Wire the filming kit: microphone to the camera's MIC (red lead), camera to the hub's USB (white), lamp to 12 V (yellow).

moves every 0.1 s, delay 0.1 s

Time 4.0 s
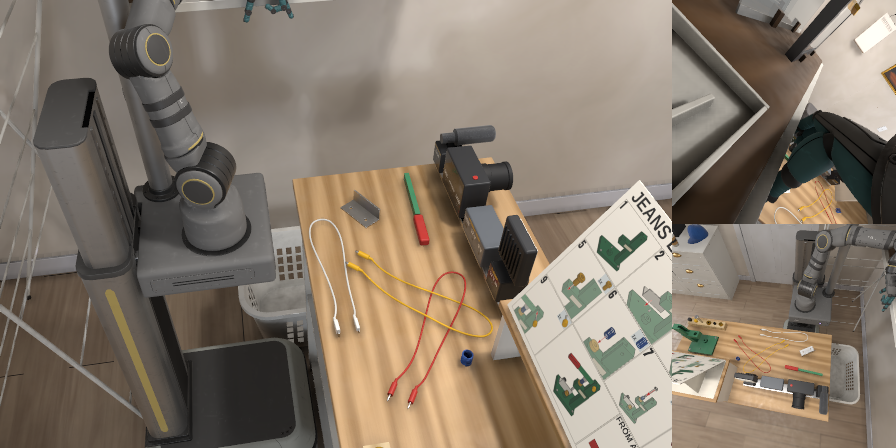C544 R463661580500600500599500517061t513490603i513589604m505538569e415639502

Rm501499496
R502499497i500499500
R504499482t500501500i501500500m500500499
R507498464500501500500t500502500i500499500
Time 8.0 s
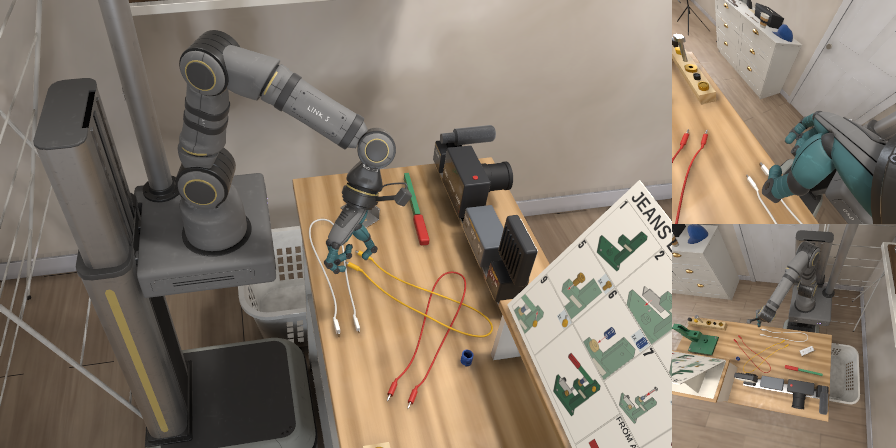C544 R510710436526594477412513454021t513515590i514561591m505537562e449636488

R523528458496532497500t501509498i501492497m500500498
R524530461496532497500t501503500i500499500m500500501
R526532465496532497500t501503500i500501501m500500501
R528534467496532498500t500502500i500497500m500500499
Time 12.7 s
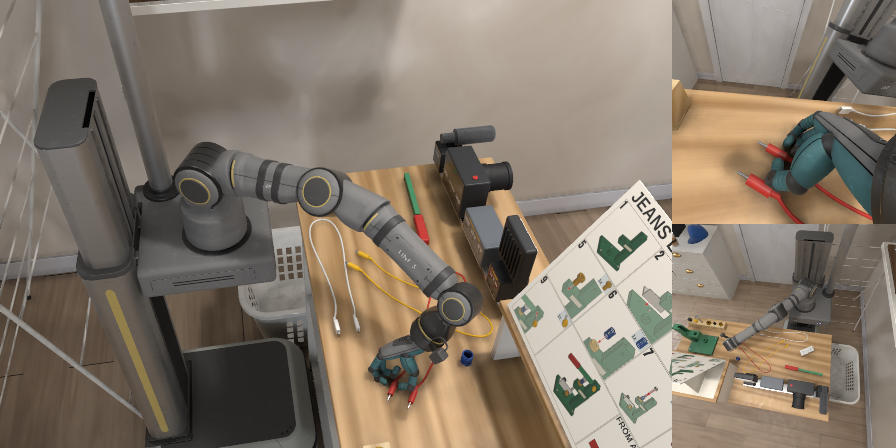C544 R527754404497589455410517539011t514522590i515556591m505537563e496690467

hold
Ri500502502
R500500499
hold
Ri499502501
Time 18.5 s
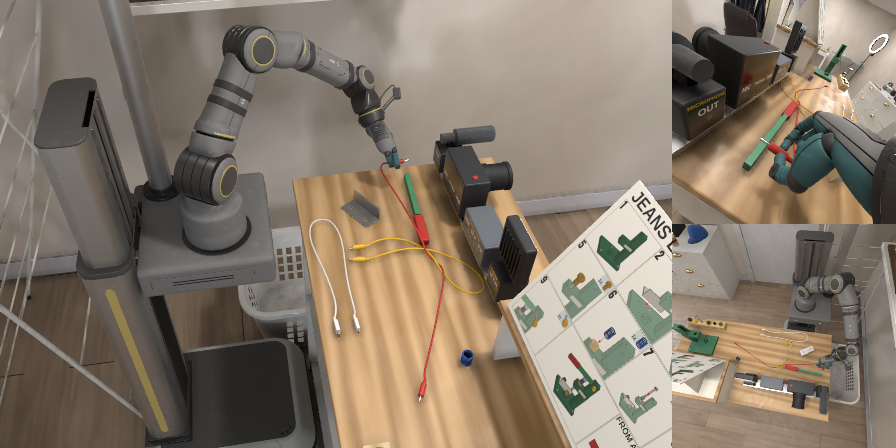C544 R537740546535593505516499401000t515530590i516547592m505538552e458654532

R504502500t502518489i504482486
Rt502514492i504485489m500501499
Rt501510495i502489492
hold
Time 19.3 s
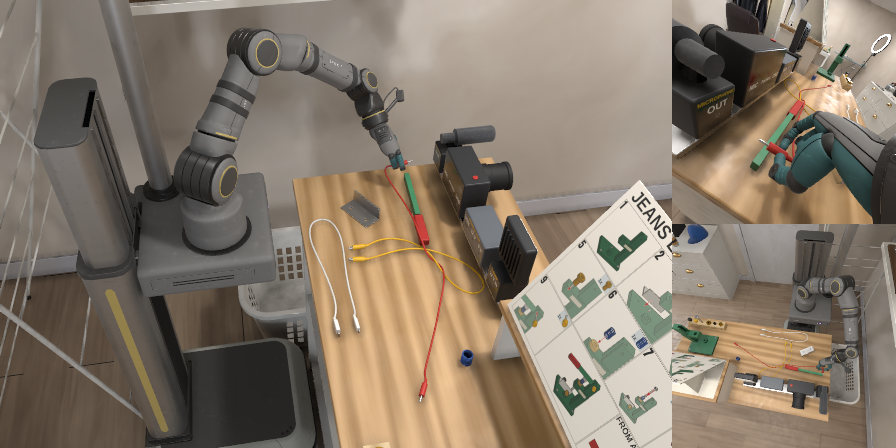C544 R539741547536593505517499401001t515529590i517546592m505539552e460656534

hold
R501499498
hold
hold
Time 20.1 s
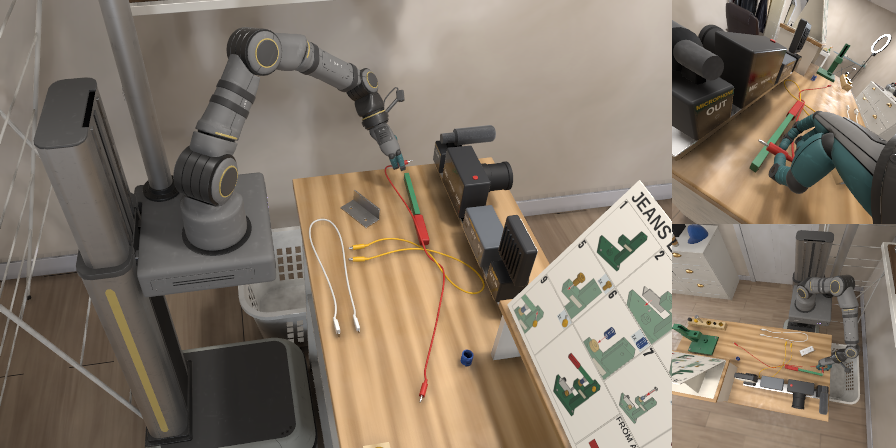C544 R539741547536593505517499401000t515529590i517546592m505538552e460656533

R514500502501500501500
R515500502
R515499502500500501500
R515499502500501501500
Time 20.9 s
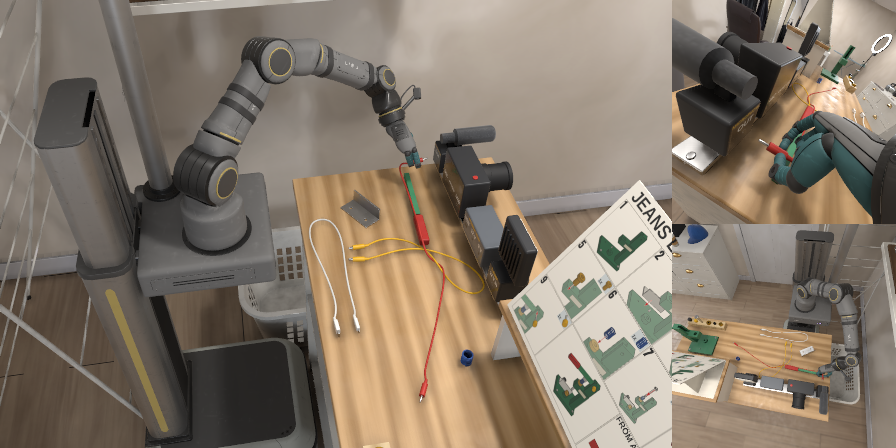C544 R549741549534594505516500401000t515529590i517546592m505538552e466662535

R511499502
R507500500t502510495i501489492
R504500500501500500500
R502499499
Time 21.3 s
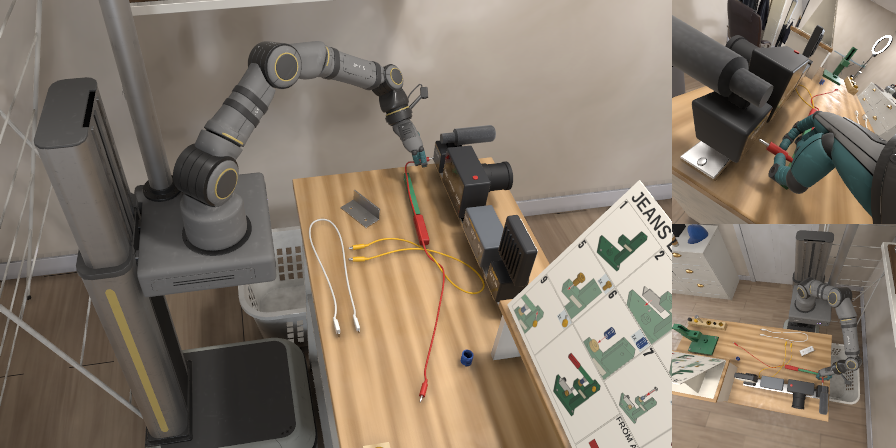C544 R552741550533594505516500401000t515529590i516546592m505538552e469665535

hold
R500499499
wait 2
R500500499499501504500
R500500500498501507500
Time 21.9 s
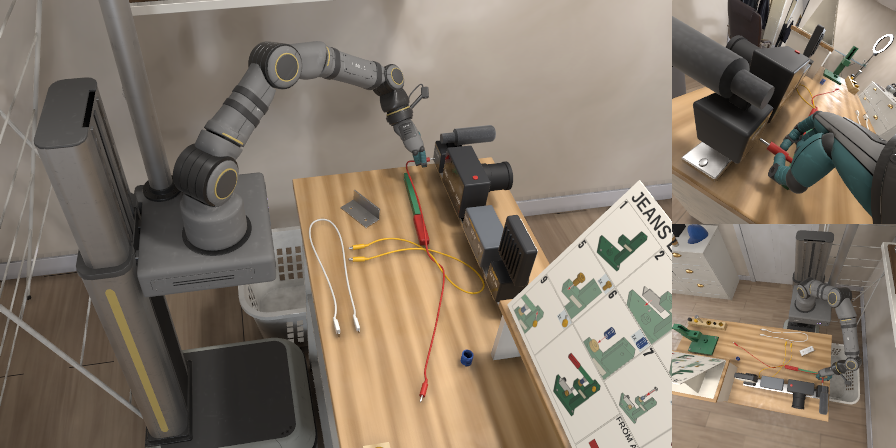C544 R552741550533594506516500401000t515529590i516546592m505538552e470665535

hold
R500500499500501503500
R500499499
hold
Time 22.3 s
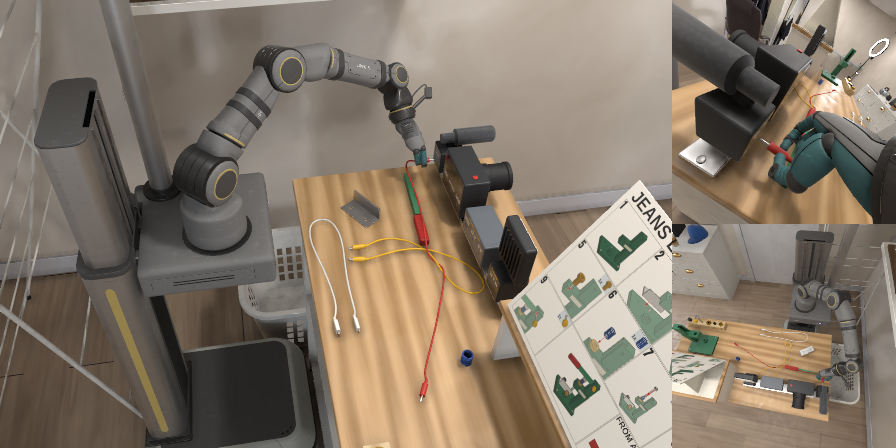C544 R552741550527596504515500401000t515529590i516546592m505538552e472667535

hold
hold
R502500499
R503500500
R504500500
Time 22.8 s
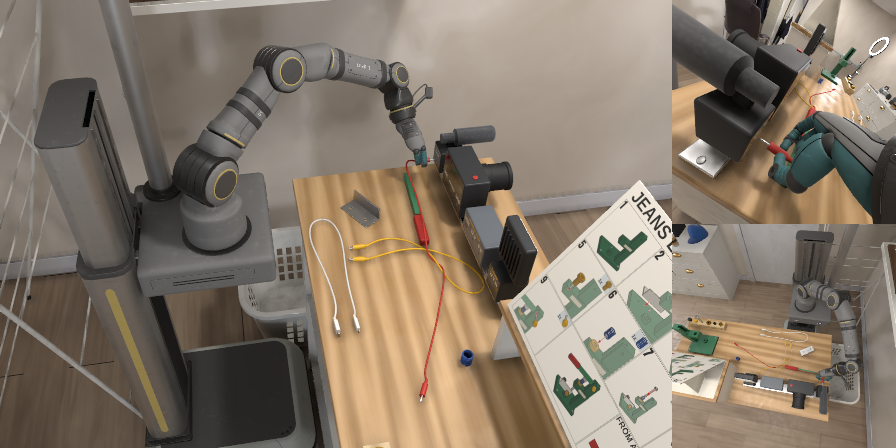C544 R553741550527596504514500401000t515529590i516546592m505538552e472667535

hold
R503499499
R503499499500500501500
R504498500499501504500
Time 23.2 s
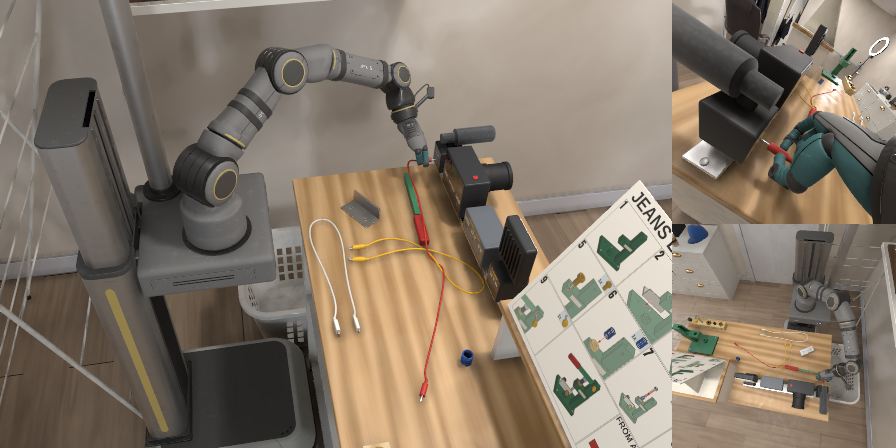C544 R554741550527596504514500401000t515529590i516546592m505538552e473668535

R504498500499501507500
R504498500499501506500t502511495i502488491
R504499500t502514493i503486489
R503499500t503516492i504484488
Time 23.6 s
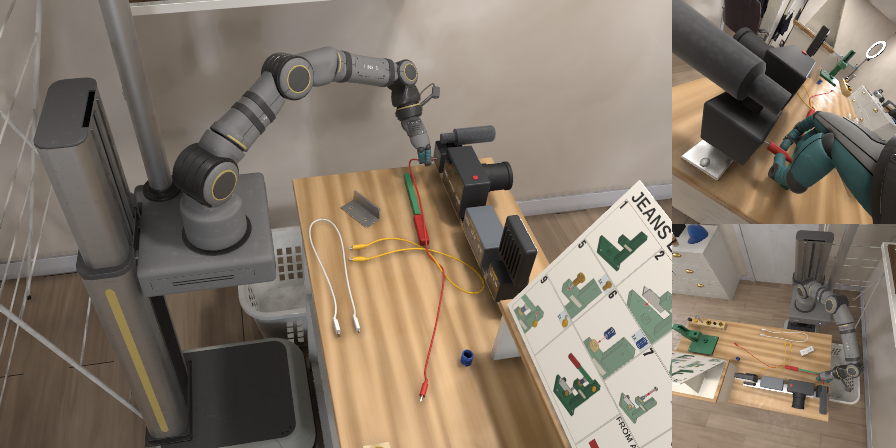C544 R554740550521598502513499401000t515529590i516546591m505538552e476671535

Rt503518490i504482486
Rt504520488i505481484
Rt504522486i505480482
hold
hold
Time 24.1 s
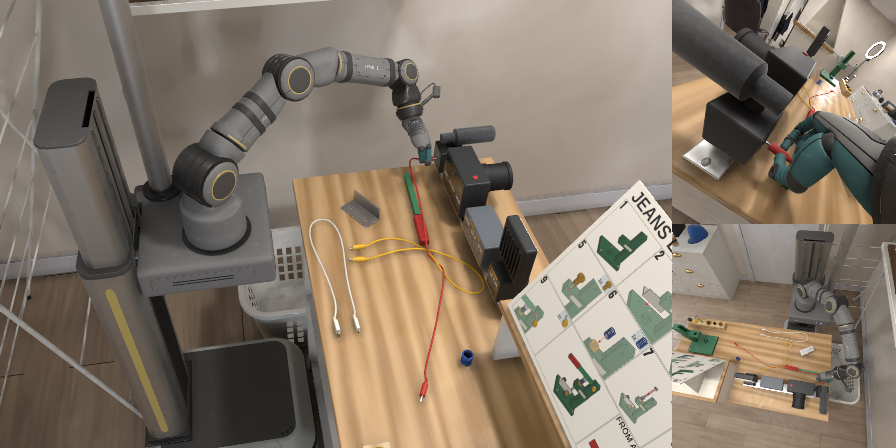C544 R554740551520598502513499401000t515529590i516546591m505538552e476672535

R505500499
R507500499501501500500
R508500499
R507500498
R508500499
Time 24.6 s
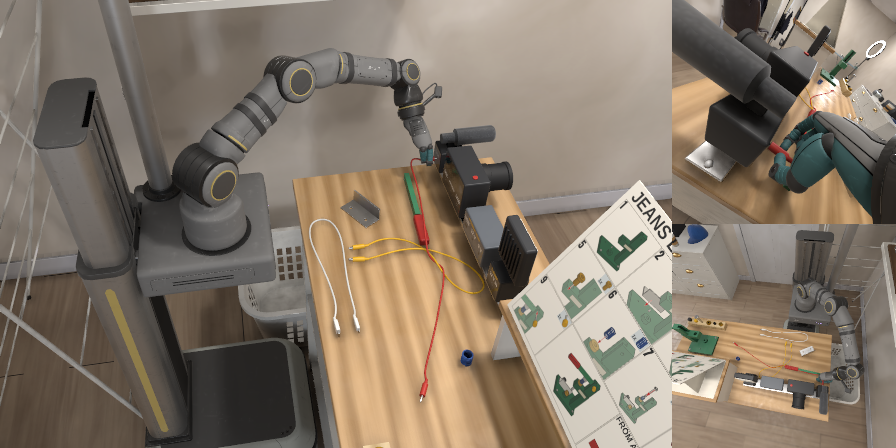C544 R555740551520598502512500401000t514530590i516546591m505538552e477673534

R508500499
hold
hold
hold
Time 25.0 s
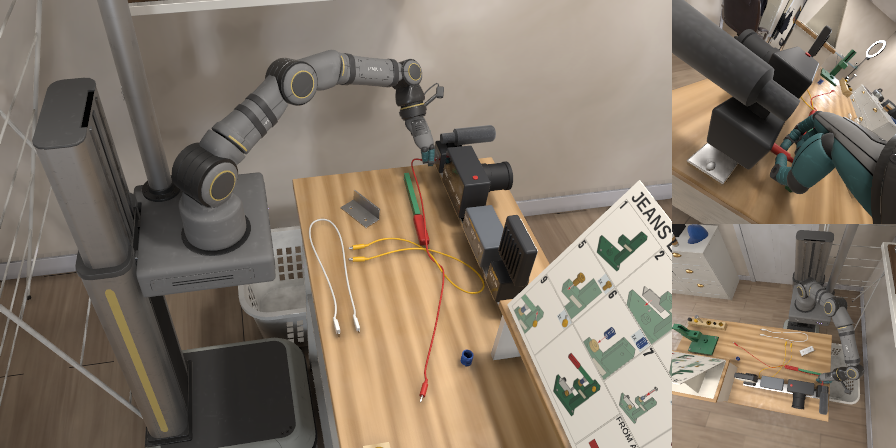C544 R556740551520598503512500401000t513530590i516547591m505538552e478674534

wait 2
R504499499
R505499500
R506499500
R506499500
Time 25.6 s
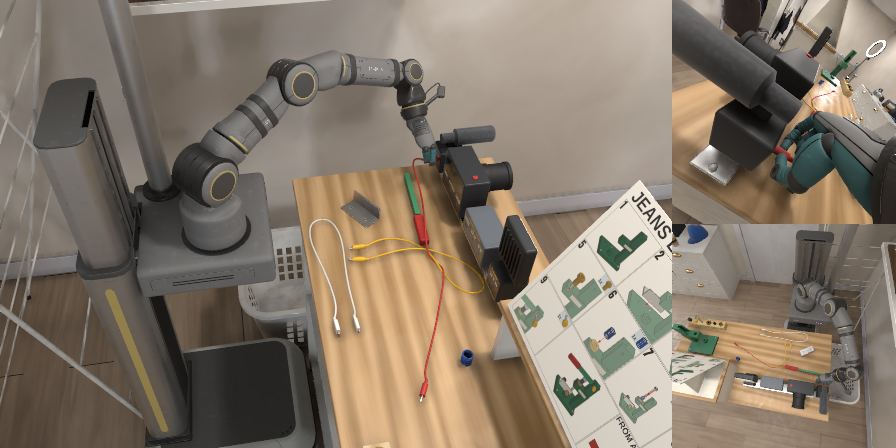C544 R557740551520598503512500401000t513530590i516547591m505538552e478675534

hold
hold
hold
R503499499i506479481
R501499499t505517491i504483487
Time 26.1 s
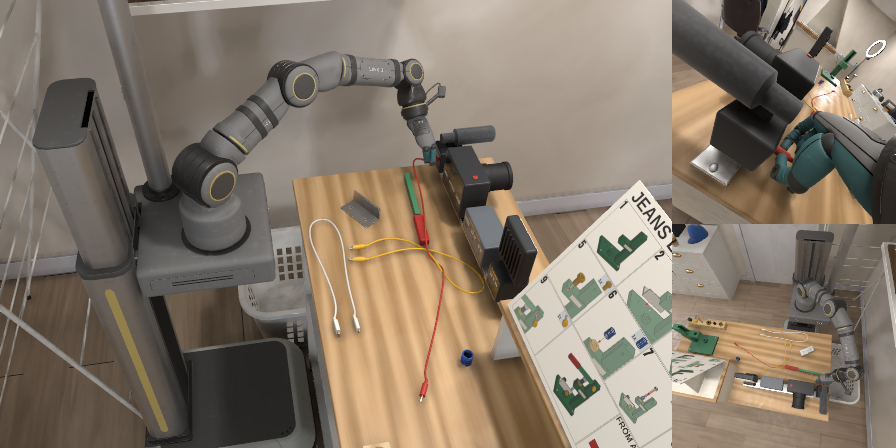C544 R557740551520598503512500401000t513530590i516547592m505538552e479675534

Rt502506497i502493496
Rt500499500i500501500
R501500499t500499500
Rt500498500i499502500
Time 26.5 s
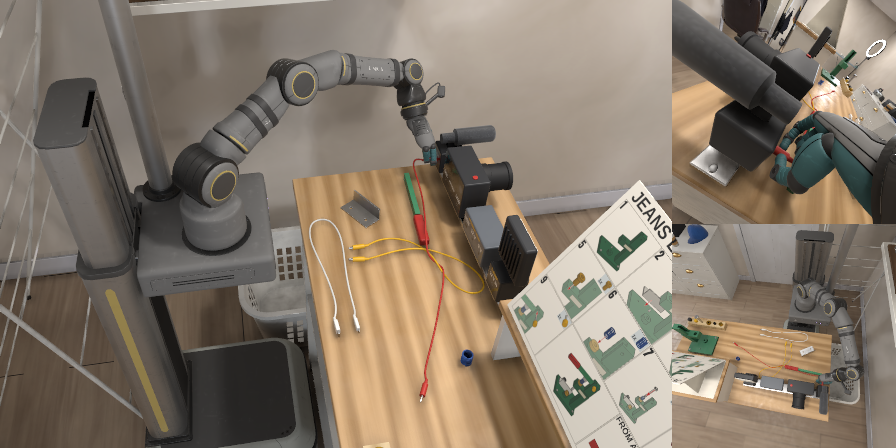C544 R557740551521598503512500401001t513529590i516548592m505538552e478674534

Rt500498500i499502500
Rt500494500i499507499m500500502
Rt500492500i499508499m500499505
Rt501495500i499506500m500498506
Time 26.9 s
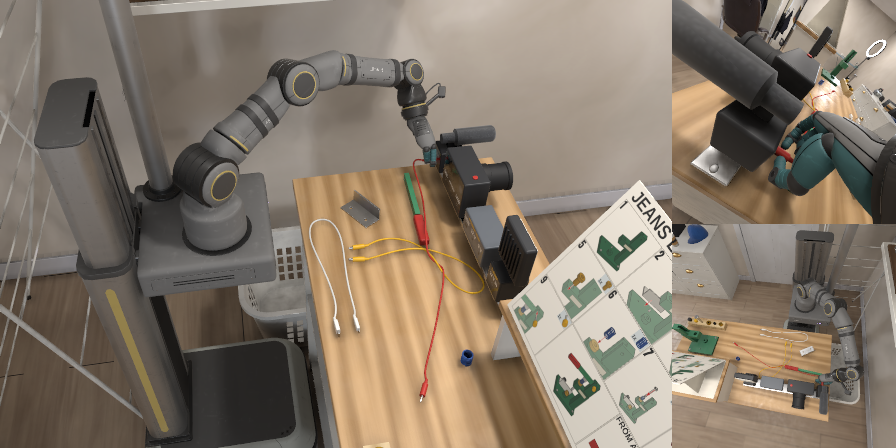C544 R557741551520598503512500401008t513525590i515553591m505538554e478675534

Rt501499500m500499506
R500497499m500500505
R496489498
R489479497
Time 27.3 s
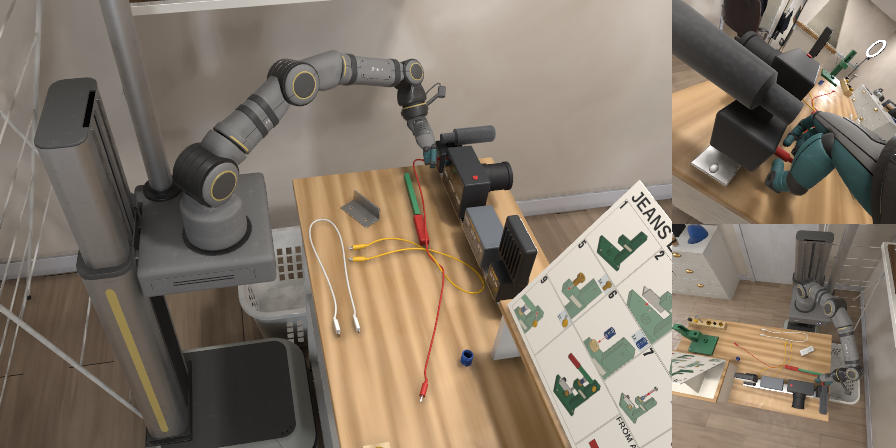C544 R557740551520598503512500401012t514522590i514557592m505536561e478675534

R473472495
R458470492m500500501
R450472491
R452476490
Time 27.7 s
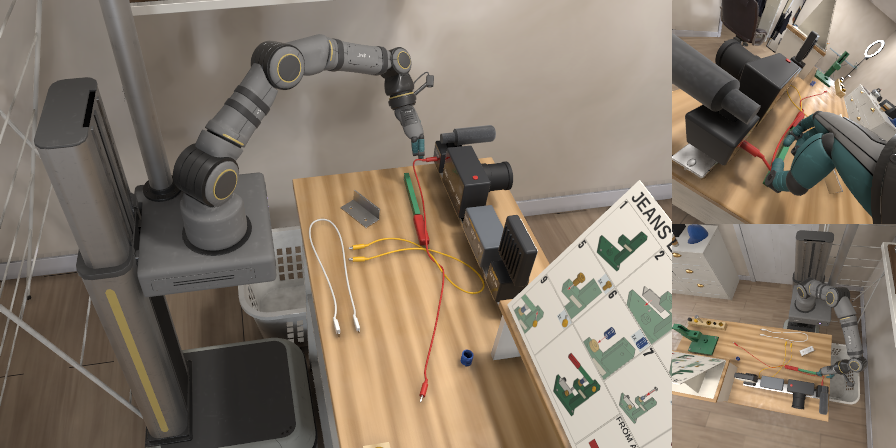C544 R547731549521598503512500401012t514522590i514557592m505536562e471664533

R468485493
R484493496
hold
hold
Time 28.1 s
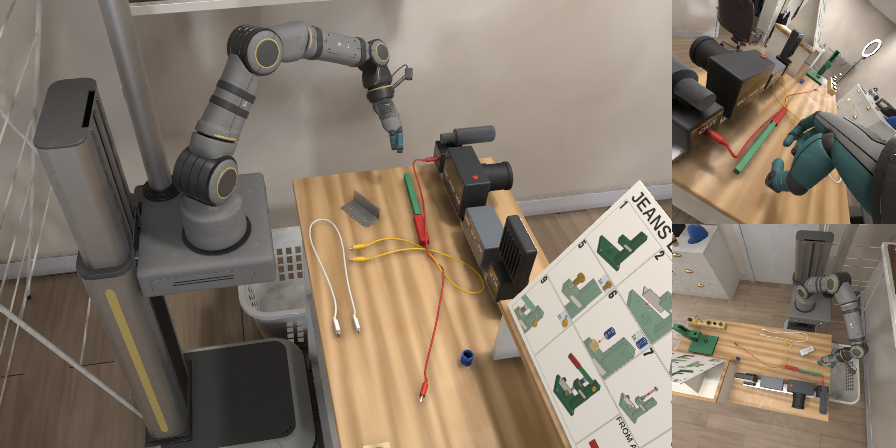C544 R536726547521598503512500401012t514522590i514557592m505536563e461653529

hold
R501499482501508500500
R501499464502517500500
R501499445502526500500
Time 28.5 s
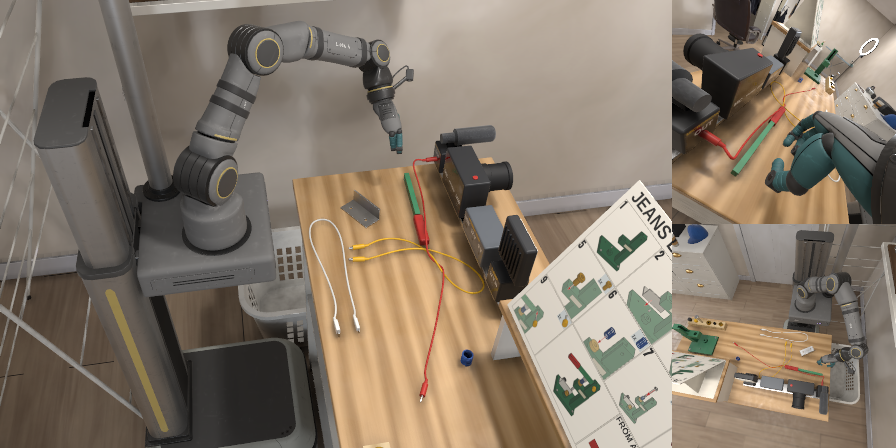C544 R536726544521598502507501400012t514522590i514557592m505536563e461653528

R501499436502530500500
R500499432502532500500
R500499430503532499500
R500500430503533499500
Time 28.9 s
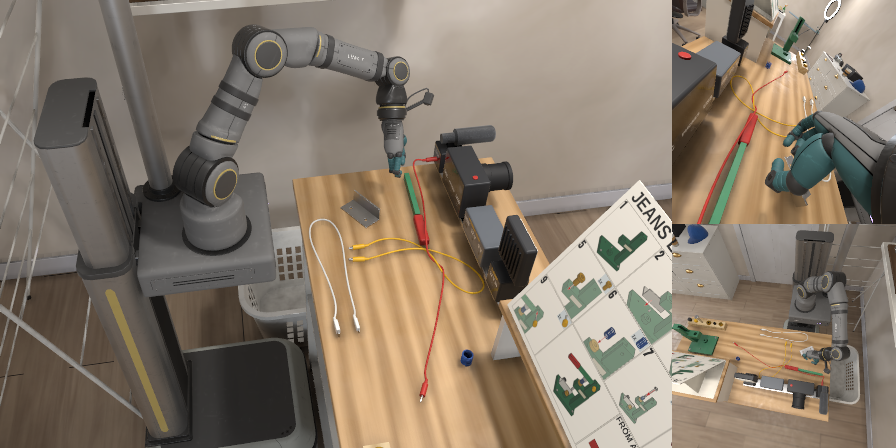C544 R537726522521598498471504404012t514522590i514557592m505536563e464650523

R501500430502533499500
R501500431502533499500i500499500
R501499431501532498500
R500499431501533498500
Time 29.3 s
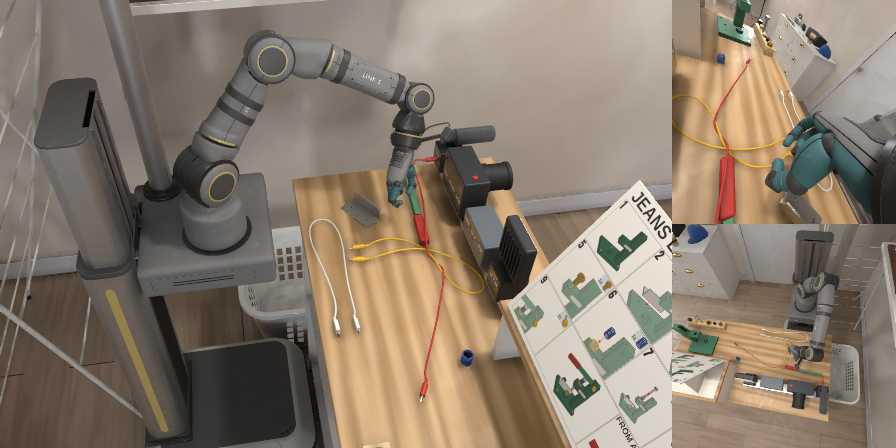C544 R537726497521598492436507424012t514522590i514557592m505536563e469650517

R500499431501533498500
R501500431501533498500
R501500431501532497500
R501501431501532497500
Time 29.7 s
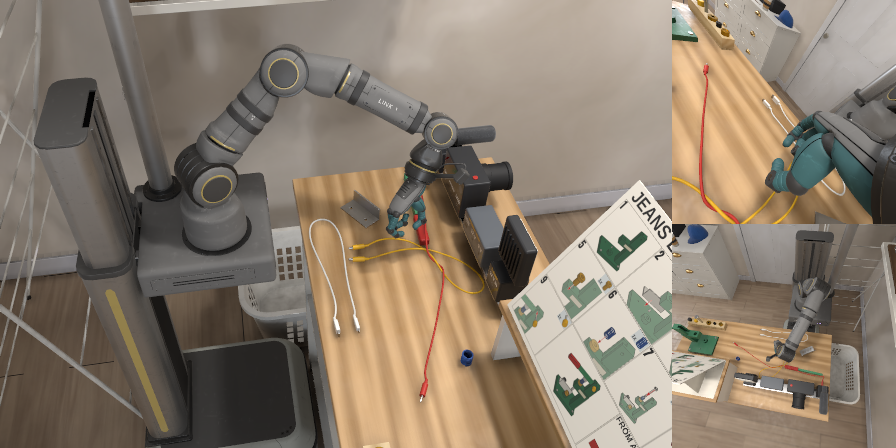C544 R537726472518597485411510456011t514522590i514556592m505536563e477653510

R501502432500532497500
R500507434500532497500
R500513437499532497500
R500521443499531497500
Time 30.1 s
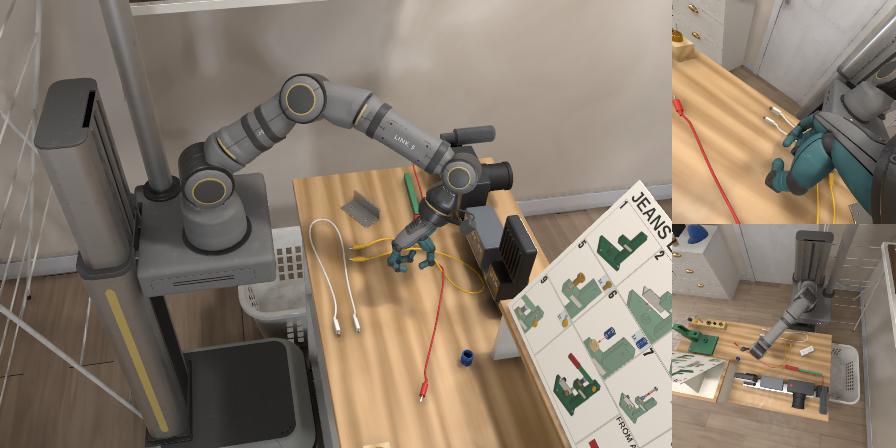C544 R538727448514597479401514494011t514522590i514556592m505536563e488661499

R501526451499528497500
R501526463499522498500
R500522474500516498500
R500514486500509499500
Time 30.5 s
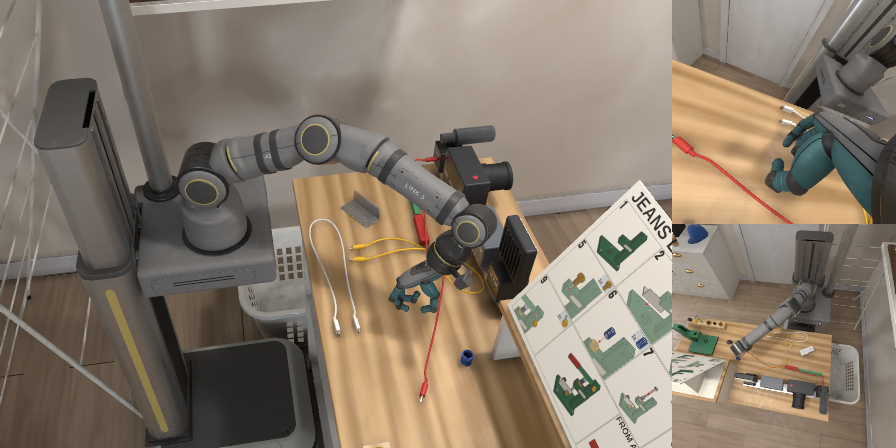C544 R538736432509596474405516527011t514522590i514556592m505536563e495673483

R500506494500504499500
hold
hold
hold
hold
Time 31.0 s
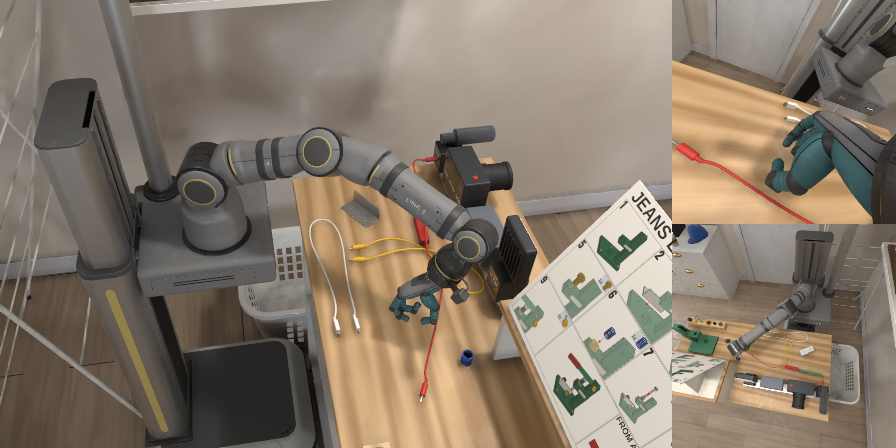C544 R538738429508596474407517532011t514522590i514556592m505536563e496677479

B500496500
B499483500
B498467501
B497454501
B497451501
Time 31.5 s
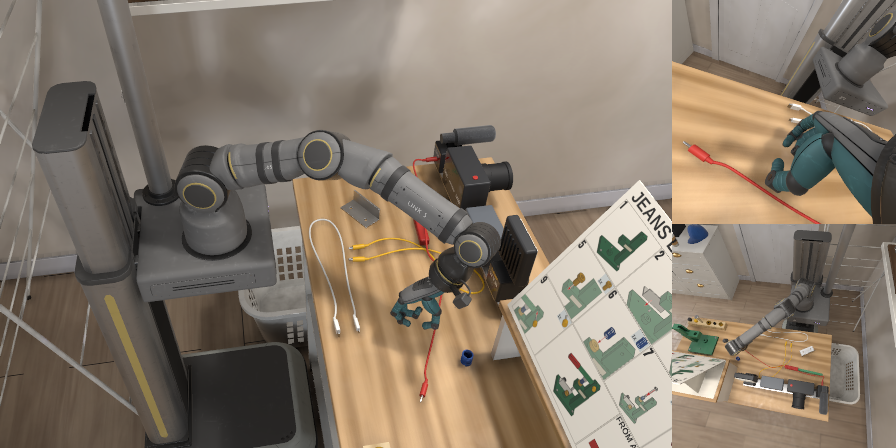C544 R539738424508596473407517532011t514522590i514556592m505536563e497677473

B497457501
B498471501
hold
hold
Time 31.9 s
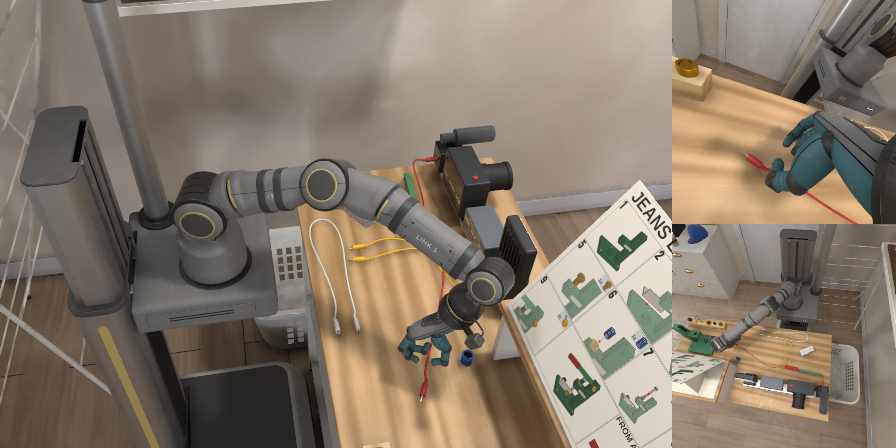C544 R541739406508596474407517532011t514522590i514556592m505536563e499677457

hold
hold
hold
hold
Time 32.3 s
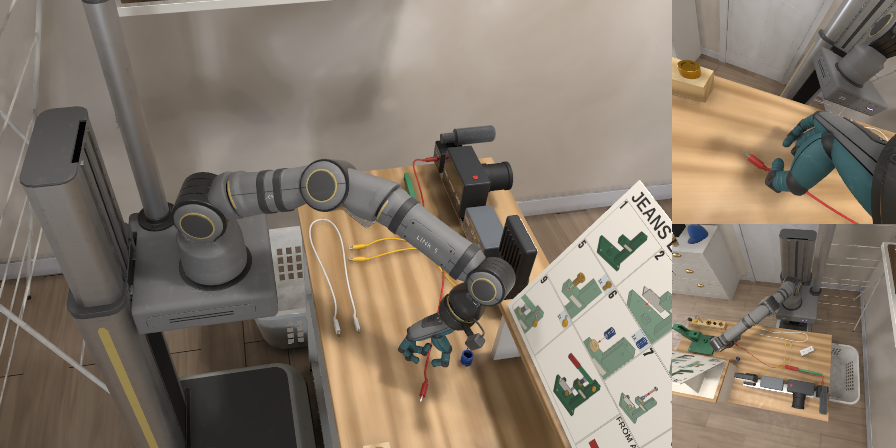C544 R541738406508596474407517532011t514522590i514556592m505536563e499677456

hold
R500515495
R501529491
R501538490
R501534494500500499500
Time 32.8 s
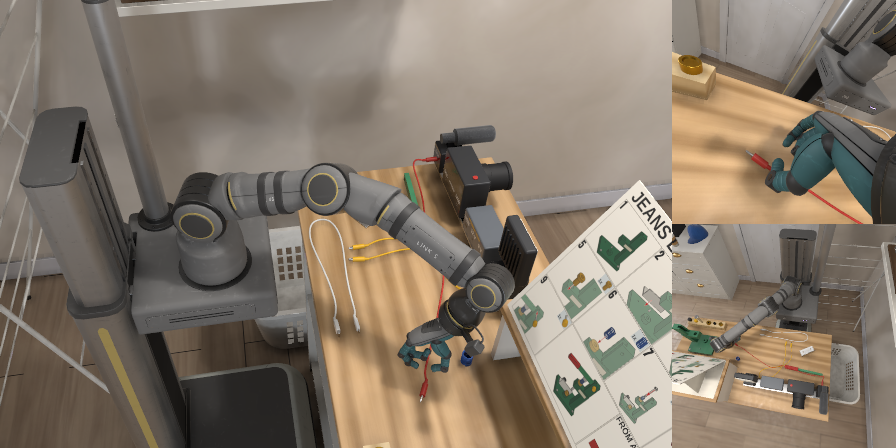C544 R541743405508596474407517532011t514522590i514556592m505536563e500679455

R500526498
R500519500
R500510500
hold
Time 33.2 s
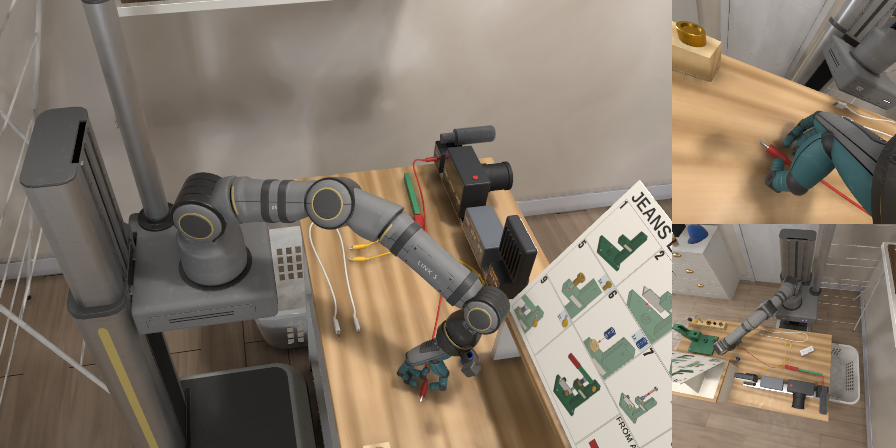C544 R541753403509596474407517532011t514522590i514556592m505536563e501685453

Ri500501501
Rt500502501i500498501
Rt501504500i501496501
Ri500496501
Rt500504500i500496501
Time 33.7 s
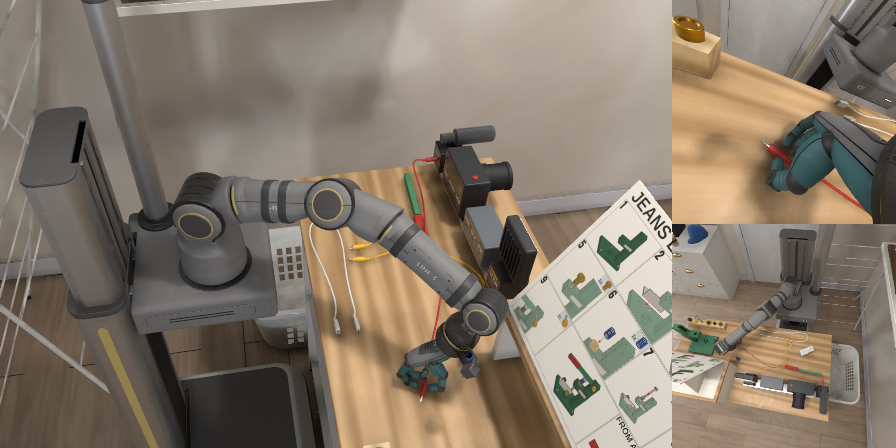C544 R541754403509596474407517532008t514524591i515553591m505536563e501685453

Ri500496501
Rt500502500i500496500
Rt500502500i500495500
Rt501502498i501497498
